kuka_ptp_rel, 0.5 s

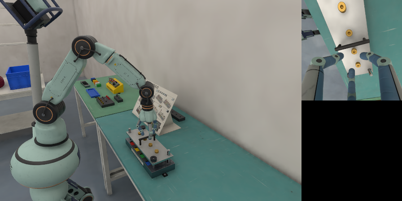R joints 29 24 104 4 46 14, 415 -234 166, 0 -1 -100, 70 -71 1, 48, tips 0 -32 147, 28 16 147, -28 16 147. Torso joints 280. Base. Camera -20 -1075 765, 44 81 -39, 88 -48 -2

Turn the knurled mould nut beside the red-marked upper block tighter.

PTP_REL {A1 -5.52, A2 -0.94, A3 1.36, A4 -1.02, A5 -0.52, A6 -42.41}
GRIP(47.8)
